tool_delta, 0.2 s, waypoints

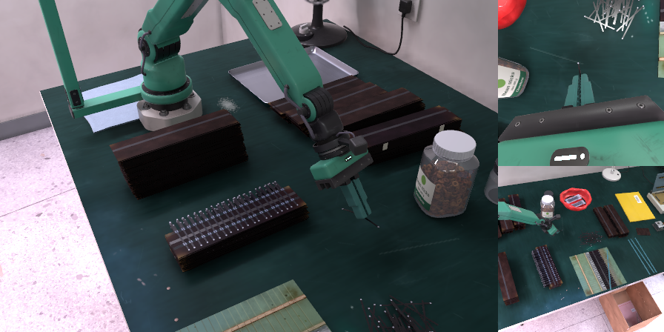R 188 645 682, 39 81 -44, -74 0 -67, 3. Camera 1467, -2 61 79, 100 4 0

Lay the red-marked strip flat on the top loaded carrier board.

R501501498500500500497
